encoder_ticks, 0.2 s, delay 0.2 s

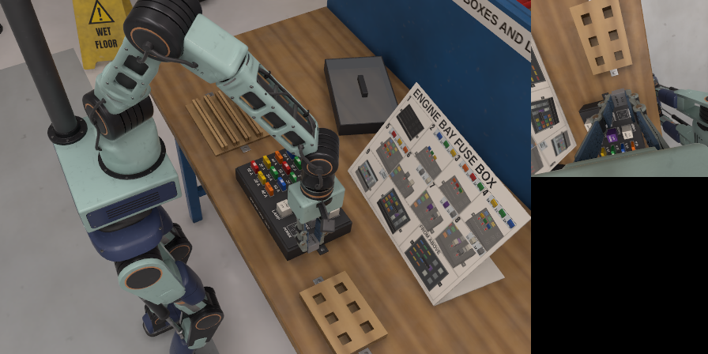R joints 73 29 27 116 -20 40 -124, 305 -332 134, 0 0 -100, -100 -1 0, 27. Torso joints 428. Base. Camera -72 -873 1156, 28 56 -78, 89 -45 -1
2876,2378,2354,3367,1821,2499,641,27,428,0,0,2048

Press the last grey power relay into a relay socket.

2795,2344,2351,3473,1812,2425,748,0,428,0,0,2048
